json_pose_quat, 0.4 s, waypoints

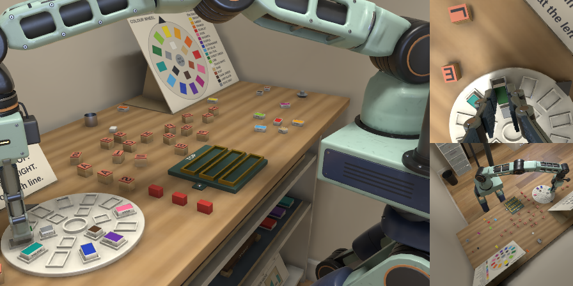R 382 592 48, 0 0 -100, 95 -32 0, 18. Base. Camera -228 817 435, 61 -69 -40, -75 -66 0
{"arm": {"position": [0.382, 0.592, 0.048], "rotation": [0.000, -0.813, -0.582, 0.002], "gripper": 0.018}, "base": [0.000, 0.000, 0.000]}

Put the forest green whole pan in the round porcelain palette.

{"arm": {"position": [0.383, 0.596, 0.045], "rotation": [0.003, -0.812, -0.583, -0.001], "gripper": 0.012}}
